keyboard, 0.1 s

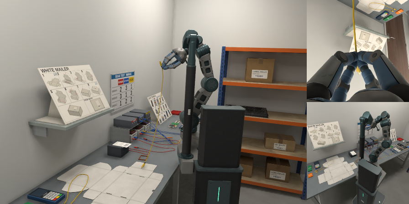R 75 94 1629, -78 59 -19, -24 -57 -79, 0, tips 0 -7 160, 10 0 159, 0 7 160, -9 0 160. Base. Camera 731, 1 20 98, 100 -3 0

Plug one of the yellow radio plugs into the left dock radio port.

> d8 f1 w11 e4
